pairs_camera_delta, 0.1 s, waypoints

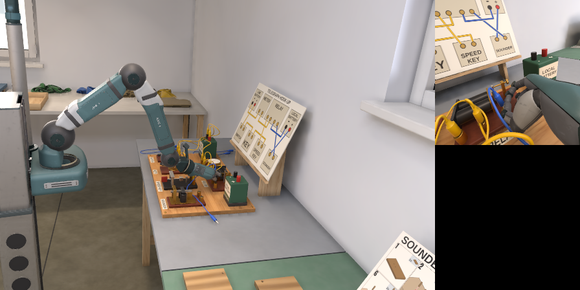R -18 143 1694, 33 39 86, 87 22 -44, 0, tips 18 43 104, 22 52 105, 6 45 63. Base. Camera 755, 7 -94 -33

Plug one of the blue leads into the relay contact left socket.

position x=+1 y=+1 z=+2 rotation rx=-0.5 ry=-0.4 rz=-0.4 grip=+1 thumb thumb_x=-1 thumb_y=-5 thumb_z=+2 index index_x=-3 index_y=+2 index_z=+3 middle middle_x=+0 middle_y=-1 middle_z=+9 | base forward=+0 left=+0 turn_left=+0.0
